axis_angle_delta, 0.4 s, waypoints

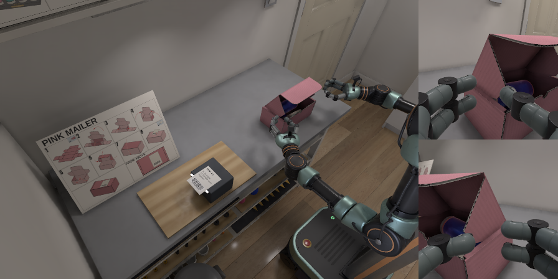R 503 -147 137, 77 63 -3, 63 -77 -2, 23, tips 0 -21 129, 12 20 130, -12 19 130. L 485 160 140, 79 -61 -3, -61 -79 2, 23, tips 0 21 146, 12 -20 147, -12 -20 147. Base. Camera 69 873 913, 51 -41 -76, -62 -78 0

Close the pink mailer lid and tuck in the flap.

right position: 1.3 1.0 2.2; rotation: -0.45 0.00 0.89 14.9; gripper: 4.2; thumb: 0.0 -1.2 0.1; index: 0.0 1.1 0.2; middle: 0.0 1.2 0.2
left position: -1.4 2.1 0.6; gripper: 2.3; thumb: 0.0 0.0 0.0; index: 0.0 0.0 0.0; middle: 0.0 0.0 0.0
base: 0.0 0.0 0.0
